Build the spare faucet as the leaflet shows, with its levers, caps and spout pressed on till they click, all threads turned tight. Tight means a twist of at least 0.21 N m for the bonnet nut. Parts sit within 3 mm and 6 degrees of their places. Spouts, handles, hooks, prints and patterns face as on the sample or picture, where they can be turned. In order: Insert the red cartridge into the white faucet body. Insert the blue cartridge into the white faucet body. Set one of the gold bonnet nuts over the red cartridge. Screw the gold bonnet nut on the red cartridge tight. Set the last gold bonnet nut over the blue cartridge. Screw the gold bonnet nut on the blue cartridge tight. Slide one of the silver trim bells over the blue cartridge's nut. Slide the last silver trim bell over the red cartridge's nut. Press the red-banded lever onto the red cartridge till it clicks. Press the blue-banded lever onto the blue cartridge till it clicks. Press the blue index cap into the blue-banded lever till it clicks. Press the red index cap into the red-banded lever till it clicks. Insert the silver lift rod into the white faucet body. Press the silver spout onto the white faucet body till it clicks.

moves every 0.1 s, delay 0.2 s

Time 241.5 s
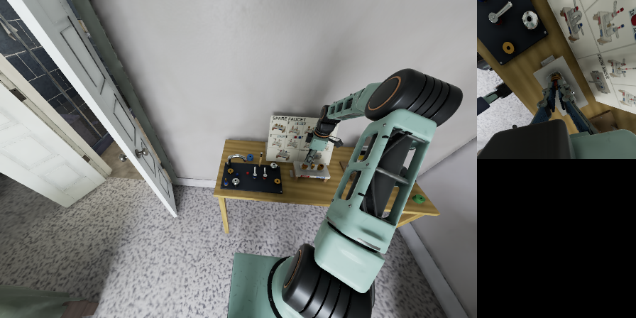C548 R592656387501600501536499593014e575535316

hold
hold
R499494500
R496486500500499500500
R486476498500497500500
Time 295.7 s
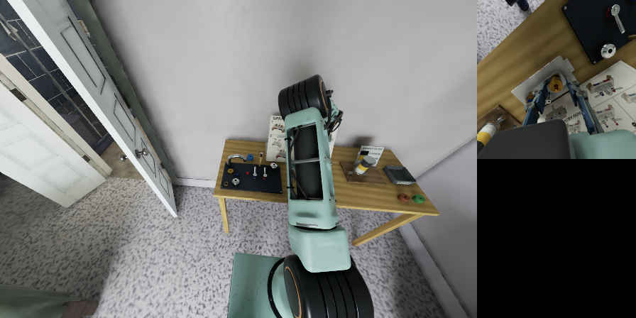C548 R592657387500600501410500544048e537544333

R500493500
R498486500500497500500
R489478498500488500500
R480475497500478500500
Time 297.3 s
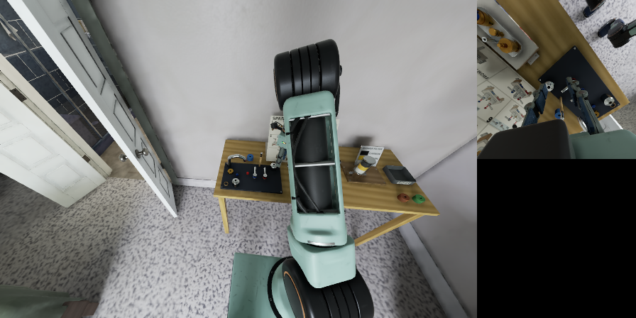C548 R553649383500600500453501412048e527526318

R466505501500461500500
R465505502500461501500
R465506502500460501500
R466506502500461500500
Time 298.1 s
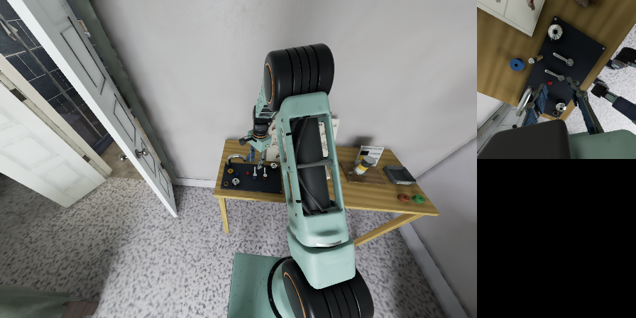C548 R520655385501600500572500431048e522527319

R466508505501461500500
R464510505501460500500
R465514505500461501500
R468517506500463501500
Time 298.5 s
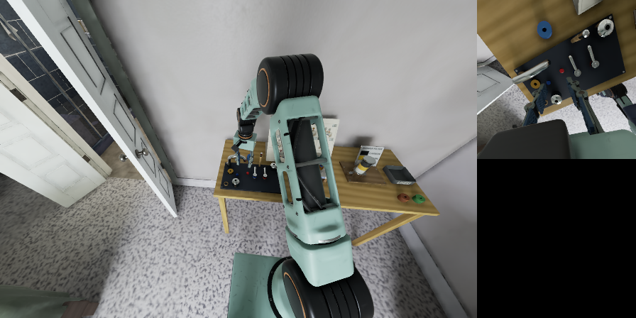C548 R507658387501600500597500477048e521530321

R474521505500470500500
R481522504501479500500
R489519502501488501500
R496513501500495501500
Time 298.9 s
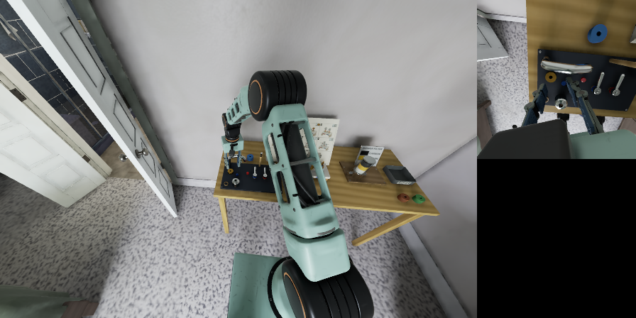C548 R493665389501600500595499531048e518538327

R499506500
R500502500
hold
hold
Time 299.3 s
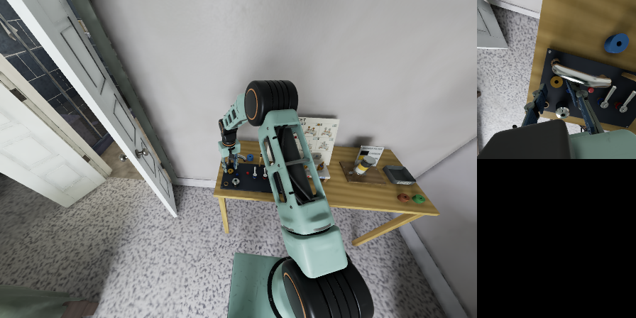C548 R490671389500600500591500542048e517543330

hold
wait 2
R500505501
R501511501501500499500
R501513500
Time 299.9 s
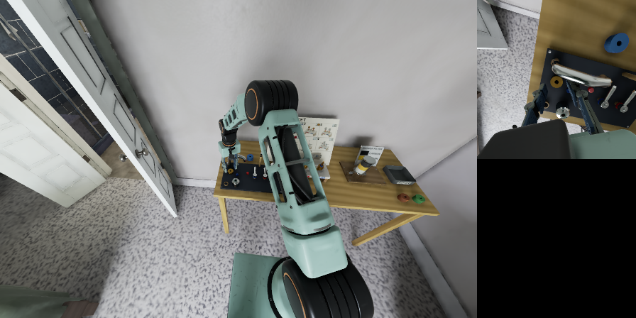C548 R490671390500600500591500542048e517543330

R500510500
R500505501
hold
hold
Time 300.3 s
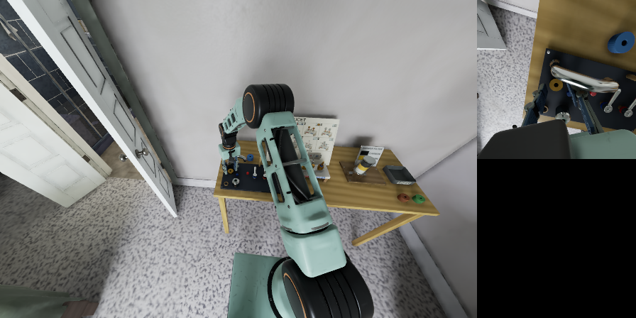C548 R490676390501600501591499542048e515546331

R500500499500500500473
hold
R500500500
hold
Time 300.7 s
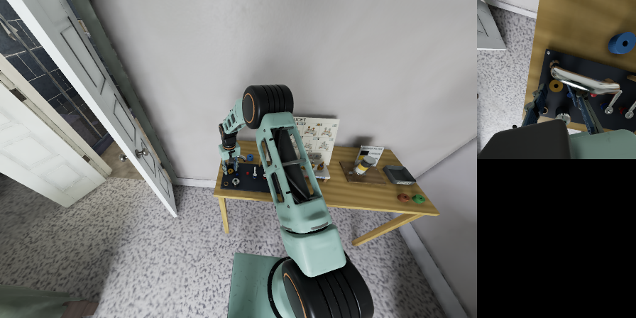C548 R490676390501600501591499542047e515546331

hold
hold
hold
hold
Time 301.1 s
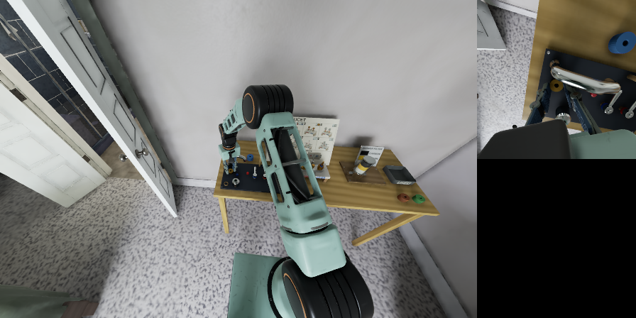C548 R490676390501600501591499542031e515546331

R501494500
R503487499500498500500
R513479495500494500500
R525475491500489500500
R536475488499483500500
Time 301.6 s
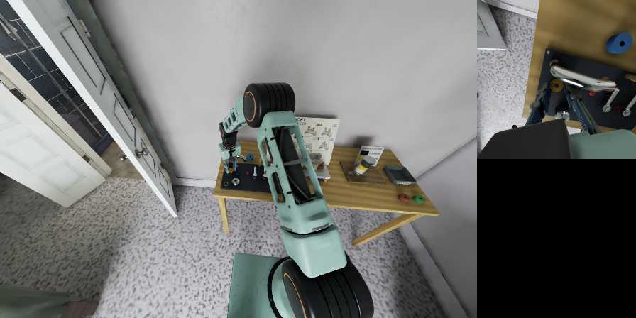C548 R491673389501600501590499544031e518541329

R544479487499479500500
R547484487499478500500
R548486488499478500500
R549487490500477500500
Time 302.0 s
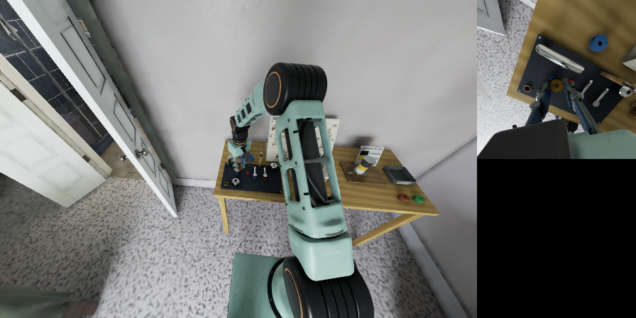C548 R508663384500600501575499566031e532531323

R550488491500477500500
R549489492499477500500
R551488493499477499500
R551488495500477499500
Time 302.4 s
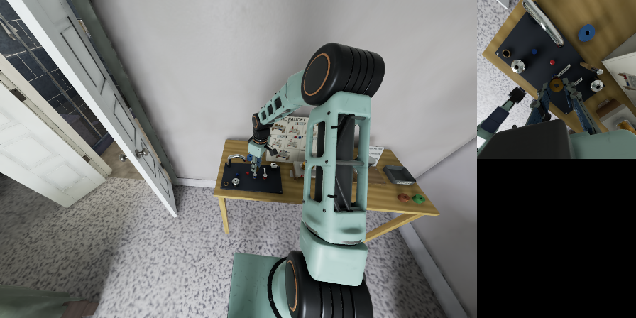C548 R527658380500600501552499585031e544526319

R550488497500477500500
R550488498500476500500
R550488500500476500500
R550488501500477499500
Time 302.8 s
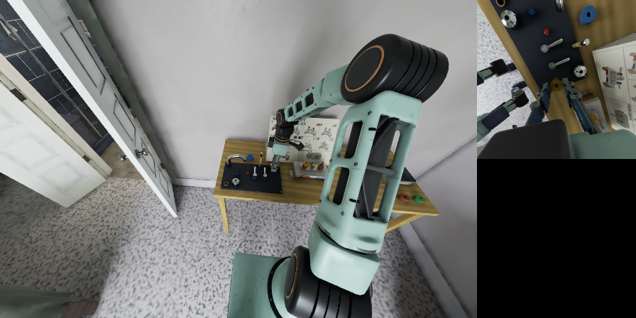C548 R549652377500600500519500598031e558523313

R550489503500477499500
R550488504500477500500
R551488505500477500500
R550489507500477500500
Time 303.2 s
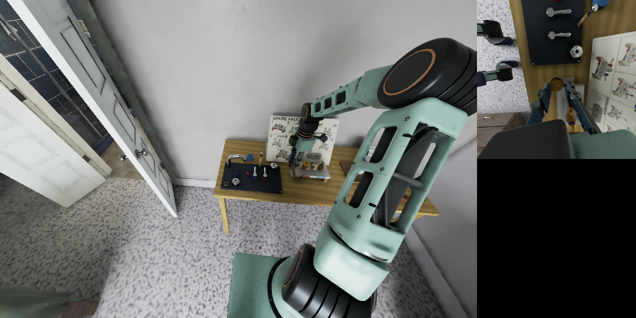C548 R571647378500600500483500599031e571524308

R550490509501477499500
R549493510501477499500
R546497510500478500500
R537504509500483500500
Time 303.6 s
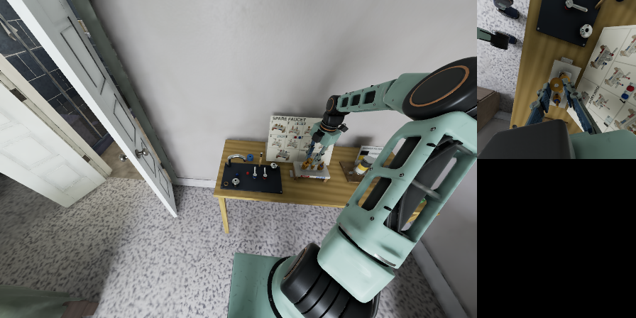C548 R596642381500600500446500584031e585532305

R528510508501487499500
R516511505501492499500
R507510502
R502506500
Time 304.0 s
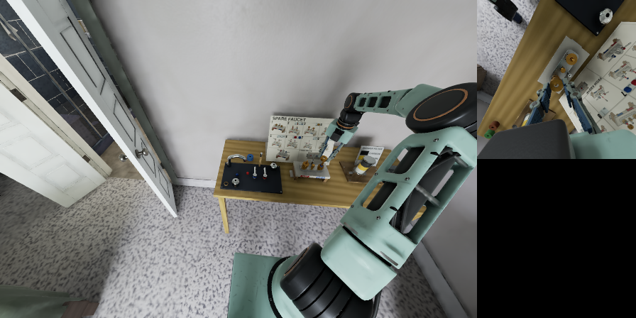C548 R611644385500600500428500569031e592540307

hold
hold
hold
hold
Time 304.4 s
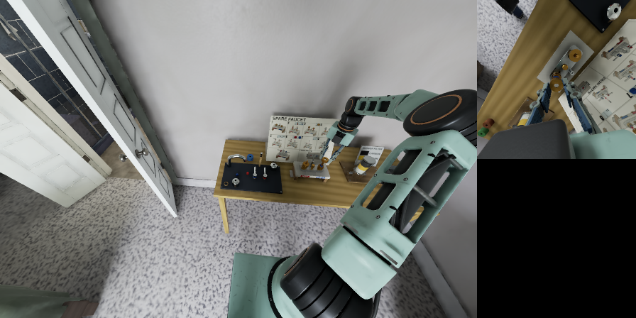C548 R612646385500600500427500568031e592541307

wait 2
R499503501500499500500
R499506501
R500508501
R500510500
R500512500
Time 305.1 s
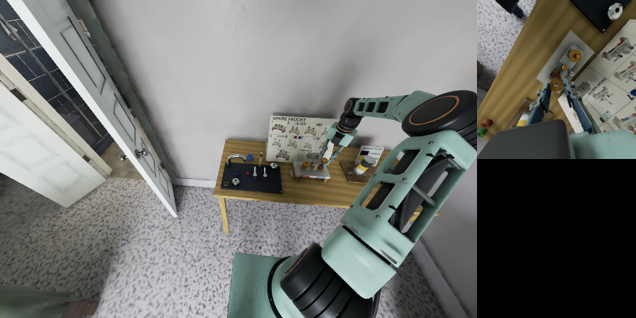C548 R612648385500600500426500568031e592541307

R500514500
R500513500
R500512500
R499510500
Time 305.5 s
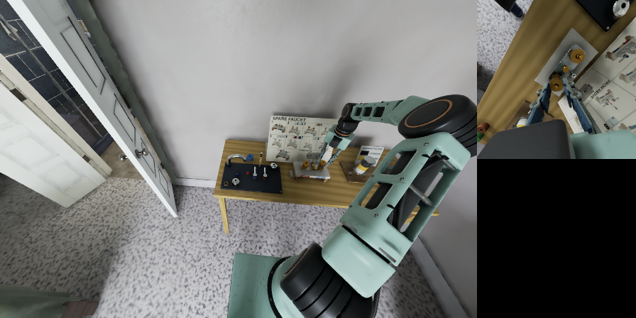C548 R612654385500600500426500568031e593544309

R500507500
R499504500
hold
hold
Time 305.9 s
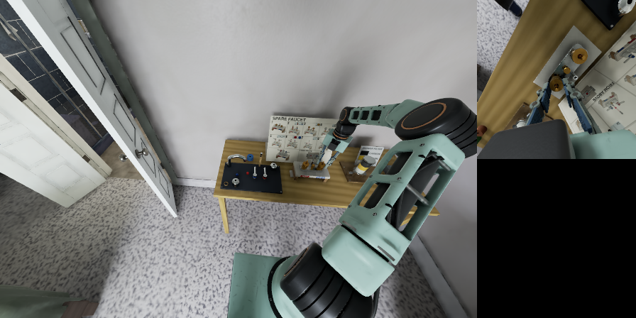C548 R612657385501600500426500568031e594546310

R499502500499514500500
R499503500499529500500
R499503500500541500500
R499503500500550500500
R499503500499554500500
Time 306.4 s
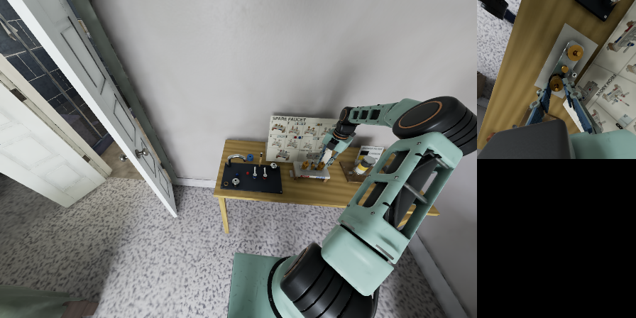C548 R612657385501600500449500586031e591544311

R499503501499554500500
R499503501499555500500
R499503501499555500500
R499503501500555500500
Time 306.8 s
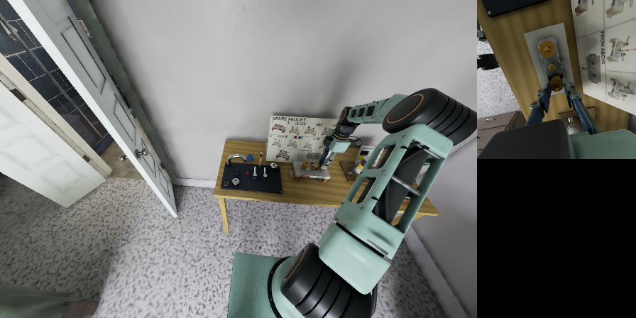C548 R613657385501600500516500599031e587543314

R499503501500555500500
R499503501499556500500
R499503501500555501500
R499503501500554501500
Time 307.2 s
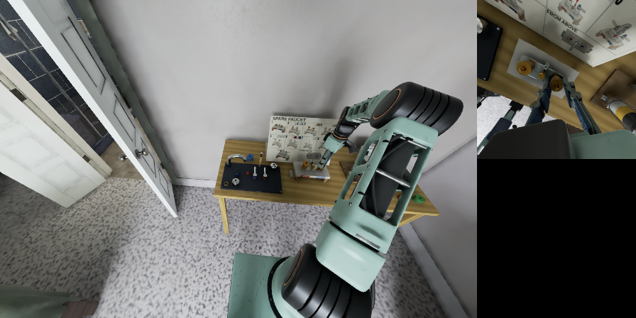C548 R612657385501600500584499555031e581541317

R499503502500554501500
R499503502500555501500
R499503501500555501500
R500503501500555501500
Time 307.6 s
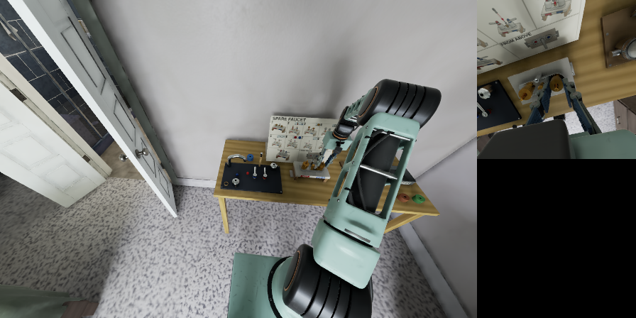C548 R612657385501600500594499466031e573540322

R500503501500555501500
R500503501500556500500
R500503501500555500500
R500503501500555500500
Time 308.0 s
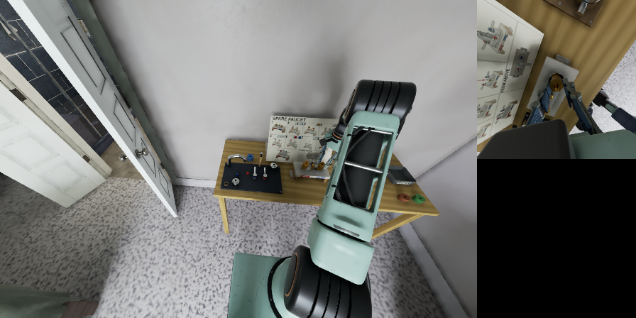C548 R612657385501600499548499412031e568541324

R500504501500554500500
R500504501500554500500
R500504500500555500500
R500504500500555500500
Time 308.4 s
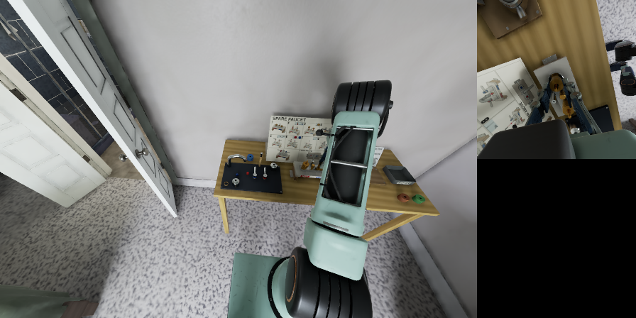C548 R612657385501600499458500409031e561543329

R500504500500555500500
R500504500500555500500
R500504500500555500500
R499504500500555500500
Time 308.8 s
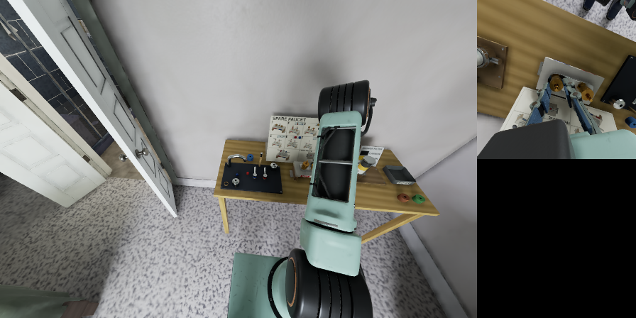C548 R612657385500600500408500460031e557545331

R499504500499554500500
R499504500499546500500
R499504500500535500500
R499504500500520500500
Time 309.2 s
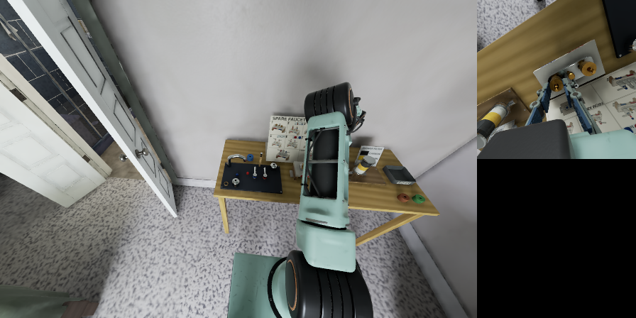C548 R612657385501600500408501540031e552548334

R499504500499507500500
hold
hold
R499504500500500500511
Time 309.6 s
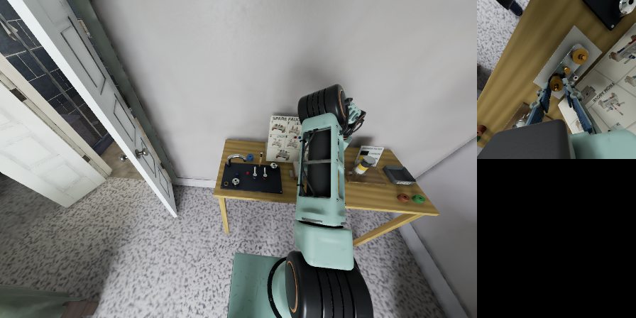C548 R612657385501600500426501567031e550550335

hold
hold
hold
R500500500500499500500
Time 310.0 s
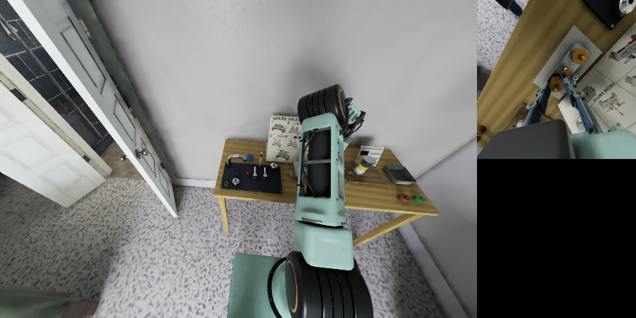C548 R612658385501600500426501567042e550550335

R500499500500492500500
R500499500500484500500
R500499500500477500500
R501500500500470500500
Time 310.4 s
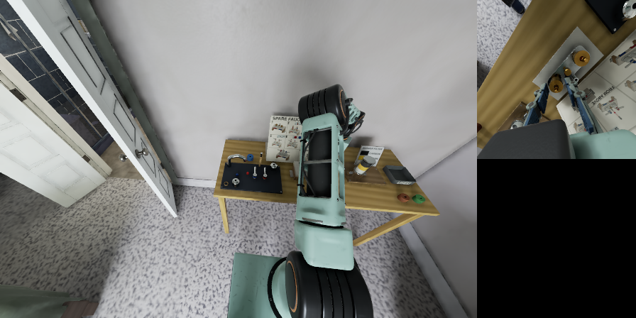C548 R612658385501600500418501558042e550549335

R500500500500459500500
R500500500500450500500
R500500500500448500500
R500500500500447500500
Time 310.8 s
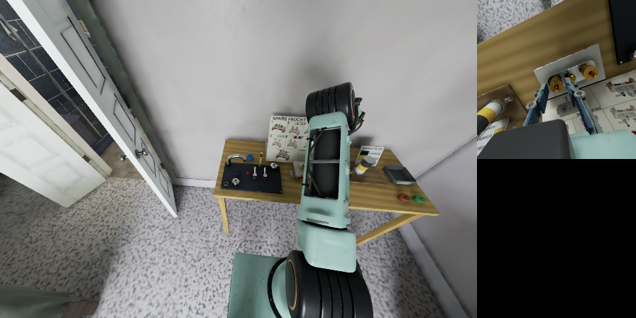C548 R612658385501600499400501501042e554547333

R500499500500446500500
R500499500500447500500
R500500500500447501500
R500500500500446501500
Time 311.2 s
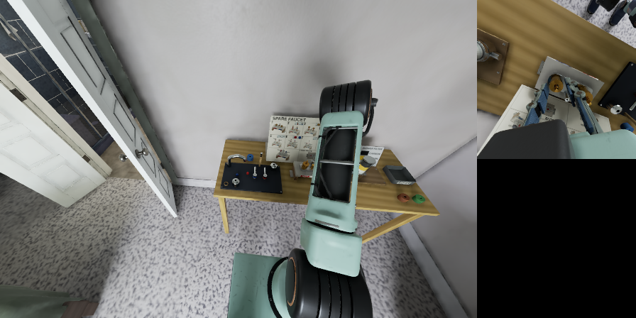C548 R612658385501600499423500436042e558545330

R500500500500446500500
R500500500500446500500
R500500500500446500500
R501500500500446501500
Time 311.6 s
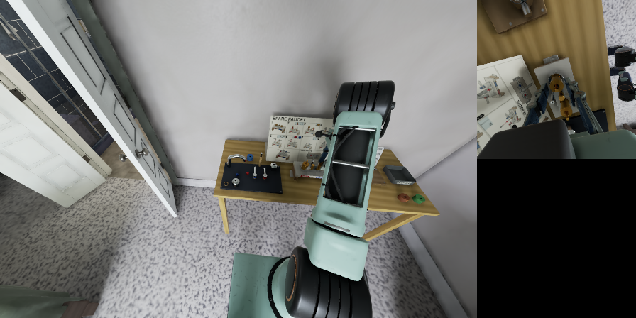C548 R612658385501600499495499400042e564542327

R500499500500446501500
R500500500501447500500
R499500500501447500500
R500500500500447500500
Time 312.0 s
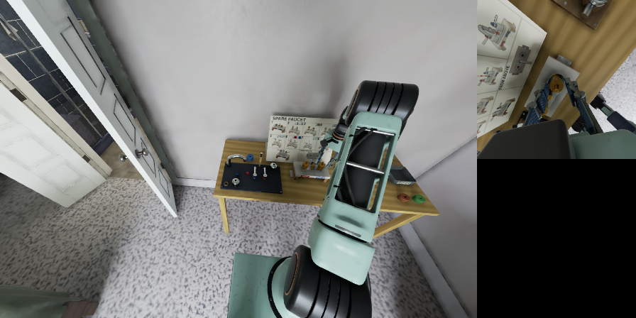C548 R612658385501600500577499436042e571541323

R500500500500446500500
R500500500500447500500
R500500499500447500500
R500500500500446500500
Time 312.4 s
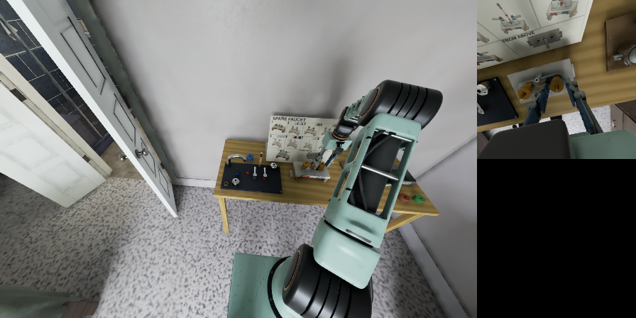C548 R612658385501600500599499512042e577541319

R500500500500446500500
R500500500500447500500
R500500500500447500500
R500500500500447500500
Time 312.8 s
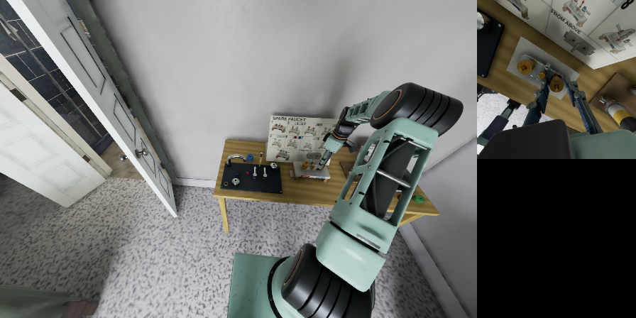C548 R612658385501600500558500581042e583542316

R500500500500447500500
R500500500500446500500
R500500500500446500500
R500500500500448500500
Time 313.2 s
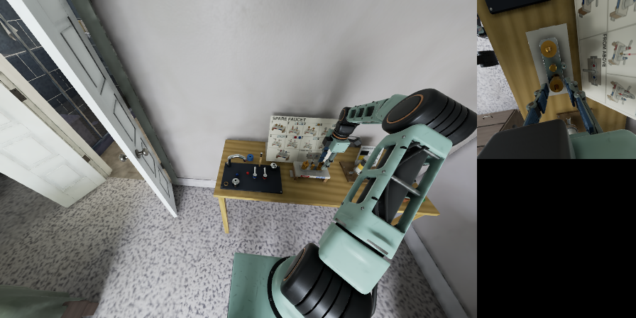C548 R612658385501600500481501598042e589544313

R500500500500455500500
R500500500500465500500
R500500500500481501500
hold
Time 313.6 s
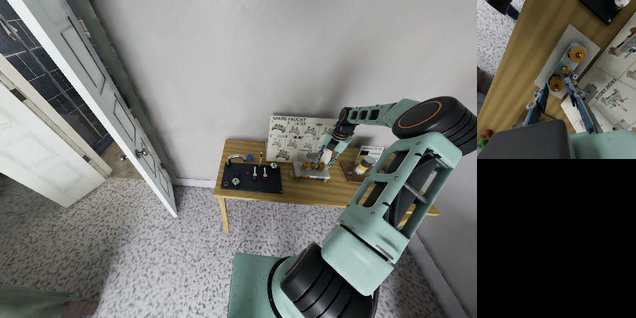C548 R612658385501600499424501564042e593546310

R500500500500500500500
R500500500
R500500500500501500479
hold
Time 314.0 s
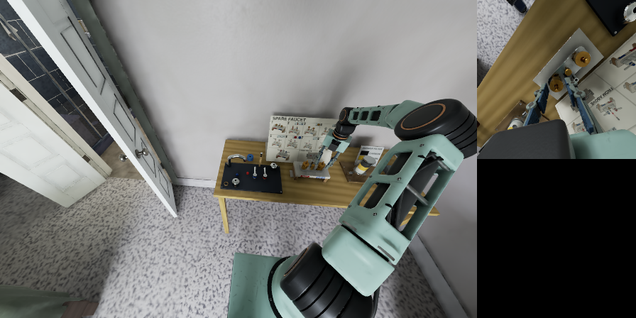C548 R612658385500600499420501560042e594546310

R500500500500500500500
hold
hold
hold
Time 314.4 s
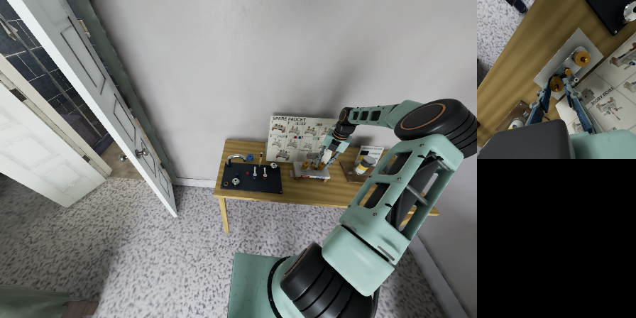C548 R612658385500600499421501561031e594546310

R500500500500507500500
R500500500500520500500
R500500500500533500500
R500500500500544500500
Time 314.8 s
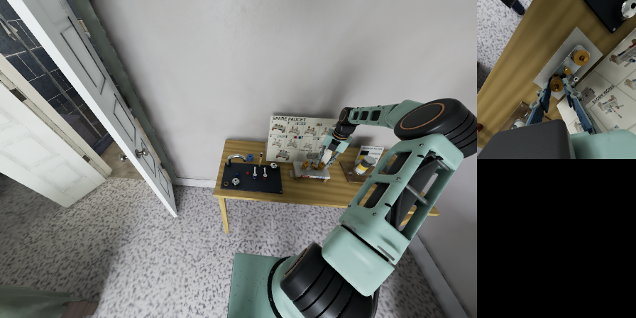C548 R612658385500600499426501567031e594546310

R500500500500549500500
R500500500500551500500
R500500500499551500500
R500500500499552500500
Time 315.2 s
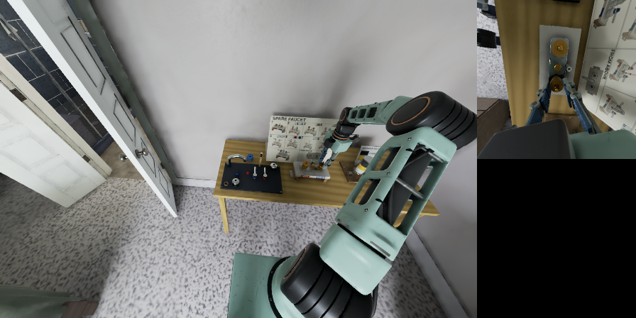C548 R612658385500600500484500599031e590544312

R500500500499552500500
R500500500499552500500
R500500500499551500500
R500500500499551500500
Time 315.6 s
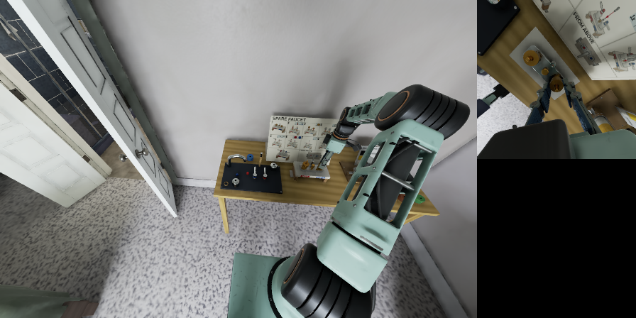C548 R612657385500600500567500574031e582541316

R500501500499551500500
R500501500499551500500
R500501500499551500500
R500501500499552501500
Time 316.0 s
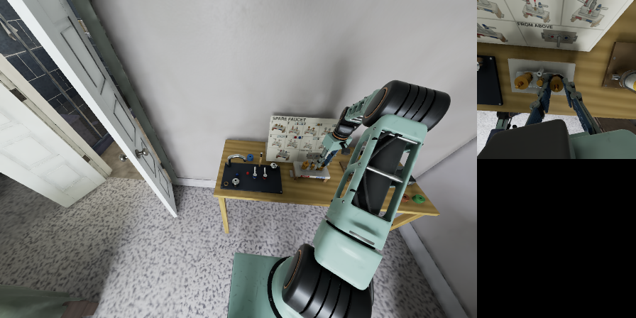C548 R612657385501600500600499506031e576540320

R500501500500551501500
R500501500500551500500
R500501500500551500500
R500501500500551500500
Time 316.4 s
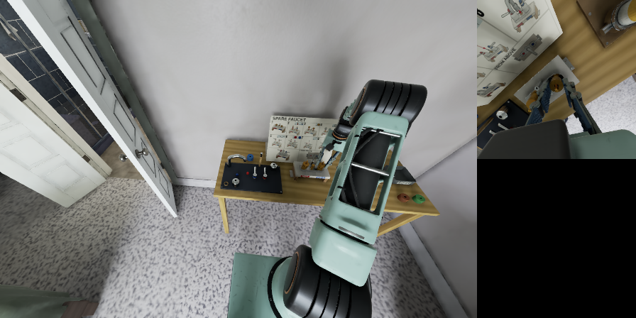C548 R612657385501600499581499441031e572541322

R500501500500551500500
R500501500500551500500
R500501500500552500500
R500501500500551500500
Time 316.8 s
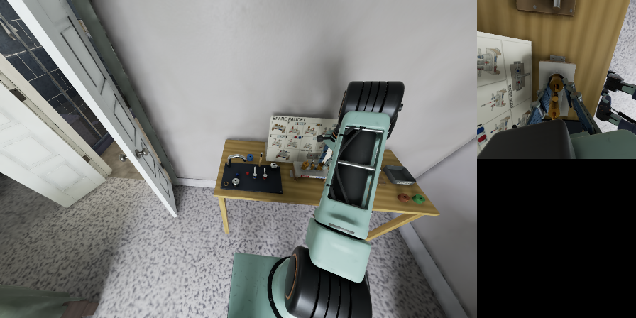C548 R612657385501600499516499401031e566542326

R500501500500552500500
R500501500500552500500
R500501500500551500500
R500501500500552500500
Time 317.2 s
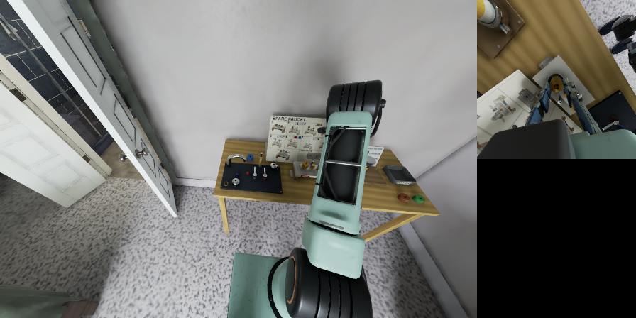C548 R612657385500600500441500419031e561544329

R500501500499551499500
R500501500499552500500
R500501500499551500500
R500501500499551500500
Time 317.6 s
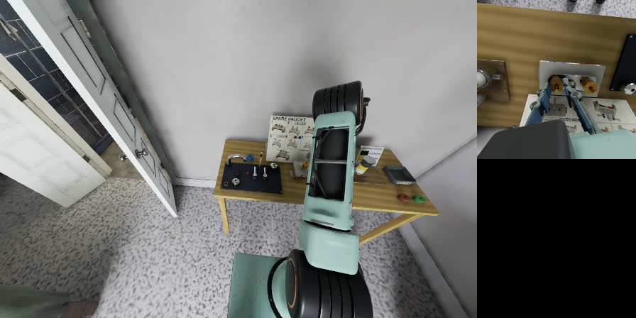C548 R612657385500600500401500485031e556546332

R500501500500540500500
R500501500500519500500
hold
hold
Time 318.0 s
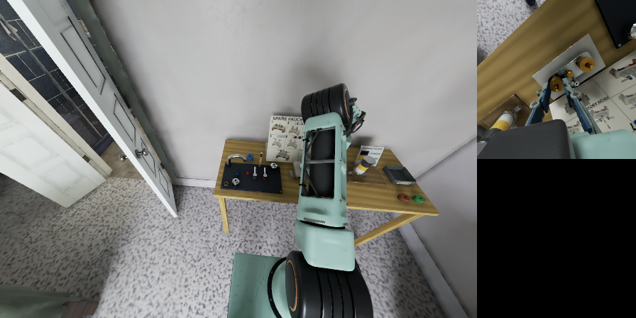C548 R612657385500600500412500547031e551549334

R500501500500512500500
R500501500500523500500
R500501500499517500500
hold
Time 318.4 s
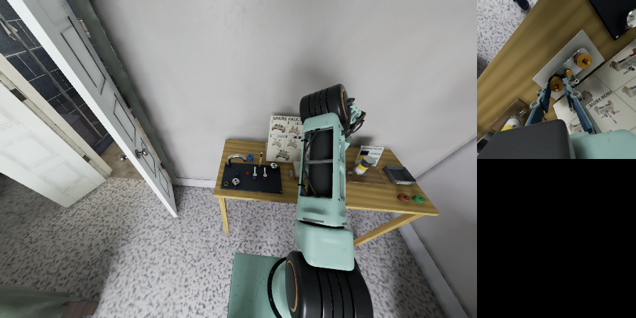C548 R612657385500600500419500559031e551549335

R500501500500501500500
hold
hold
R500501500500500500510
hold
